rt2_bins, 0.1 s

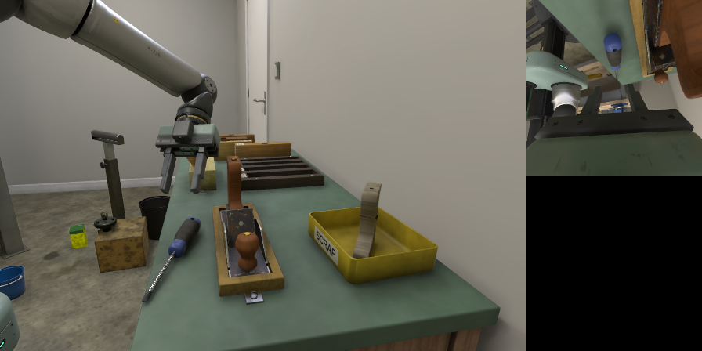R 413 234 105, -18 -69 -70, 95 -30 5, 46. Camera 464 -307 287, 17 94 -30, 98 -18 0

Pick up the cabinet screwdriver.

0 129 127 119 121 132 134 148
